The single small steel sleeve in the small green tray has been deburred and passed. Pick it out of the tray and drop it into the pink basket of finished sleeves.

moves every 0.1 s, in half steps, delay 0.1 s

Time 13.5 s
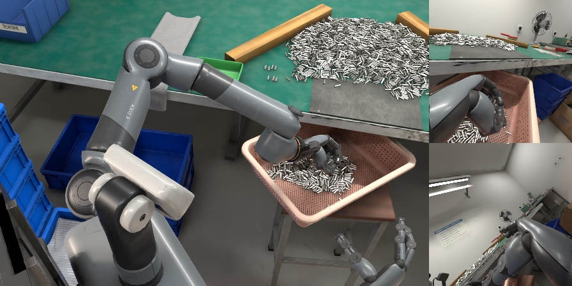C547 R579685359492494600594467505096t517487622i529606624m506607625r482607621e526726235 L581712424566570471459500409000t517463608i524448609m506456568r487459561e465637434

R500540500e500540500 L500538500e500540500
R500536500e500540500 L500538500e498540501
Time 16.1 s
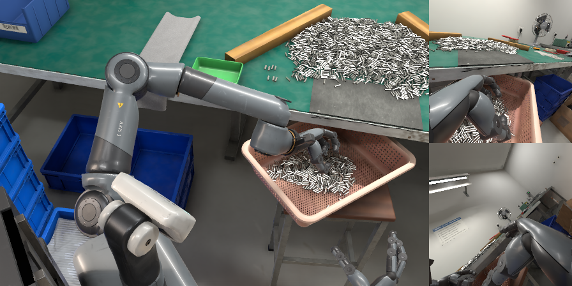C547 R579696359492494600594467505096t517487622i529606624m506607625r482607621e527740236 L577702426566569471459500409023t517481608i526426609m506456575r487460567e452643432

L485442506
L489462506
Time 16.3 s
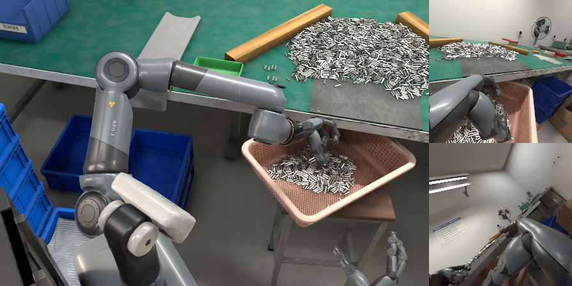C547 R579696359492494600594467505096t517487622i529606624m506607625r482607621e527740236 L575695426566570471459500409024t517481608i526426609m506456575r487460567e449643432

hold
hold
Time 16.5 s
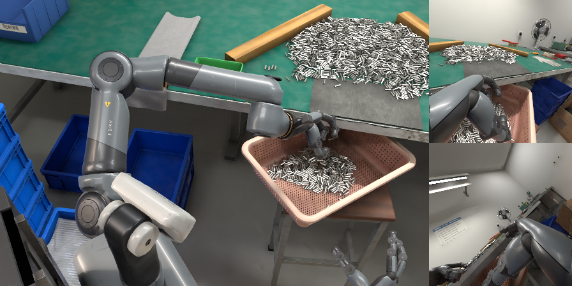C547 R579696359492494600594467505096t517487622i529606624m506607625r482607621e527740236 L574693427566570471459500409024t517481608i526426609m506456575r487460567e447643432

L500500500
hold
hold
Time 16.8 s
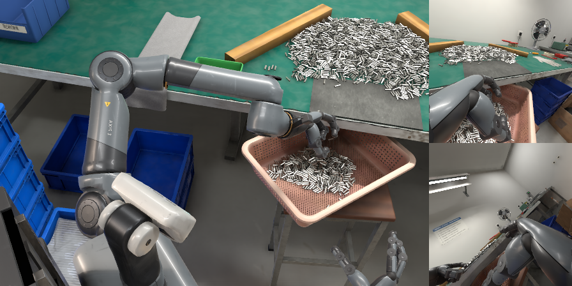C547 R579696359492494600594467505096t517487622i529606624m506607625r482607621e527740236 L574693427566570471459500409024t517481608i526426609m506456575r487460567e447643432

hold
hold
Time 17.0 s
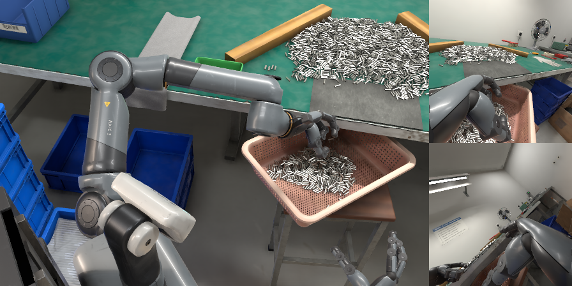C547 R579696359492494600594467505096t517487622i529606624m506607625r482607621e527740236 L574693427566570471459500409024t517481608i526426609m506456575r487460567e447643432

hold
hold
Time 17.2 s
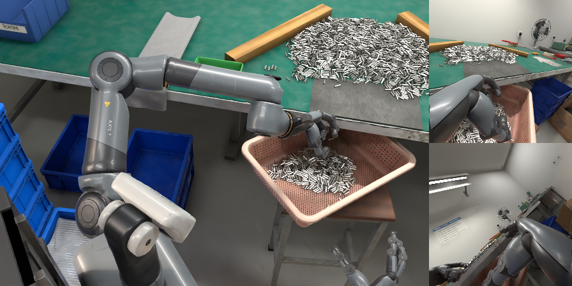C547 R579696359492494600594467505096t517487622i529606624m506607625r482607621e527740236 L574693427566570471459500409024t517481608i526426609m506456575r487460567e447643432

hold
hold
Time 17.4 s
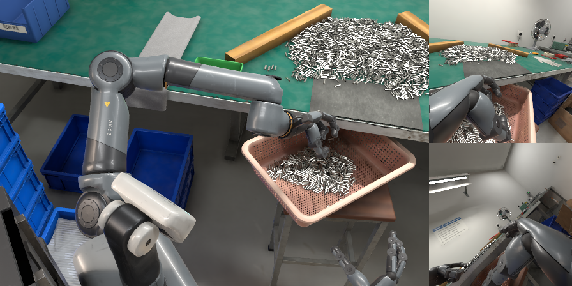C547 R579696359492494600594467505096t517487622i529606624m506607625r482607621e527740236 L574693427566570471459500409024t517481608i526426609m506456575r487460567e447643432

hold
hold
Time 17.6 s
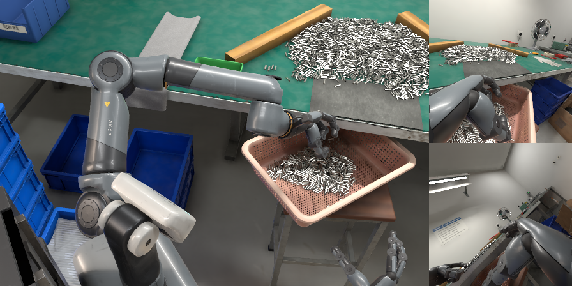C547 R579696359492494600594467505096t517487622i529606624m506607625r482607621e527740236 L574693427566570471459500409024t517481608i526426609m506456575r487460567e447643432

hold
hold
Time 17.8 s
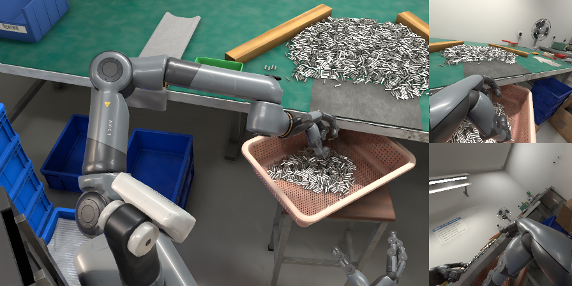C547 R579696359492494600594467505096t517487622i529606624m506607625r482607621e527740236 L574693427566570471459500409024t517481608i526426609m506456575r487460567e447643432

done
